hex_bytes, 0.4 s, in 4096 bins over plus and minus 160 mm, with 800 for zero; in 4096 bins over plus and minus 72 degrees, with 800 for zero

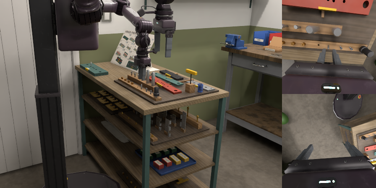R 85 205 1105, 0 100 0, -28 0 96, 110. L 12 446 1574, 0 100 0, 50 0 -86, 22. Base. Camera 1361, 0 33 95, 100 -1 0

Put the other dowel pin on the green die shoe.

8008008008008008000007E77F39B3800800800CD4800800800
